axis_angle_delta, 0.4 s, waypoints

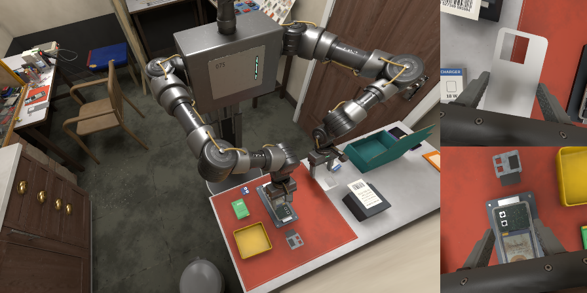R 527 23 84, 34 1 -94, 1 -100 0, 62. L 470 246 104, 32 0 -95, 1 -100 0, 75. Base. Camera 744 -252 940, -57 13 -81, 35 93 -9

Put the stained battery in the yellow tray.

right position: -4.4 0.3 0.1; rotation: -0.24 0.97 -0.08 0.7
left position: 0.0 0.0 0.0; gripper: 6.4
base: 0.0 0.0 0.0
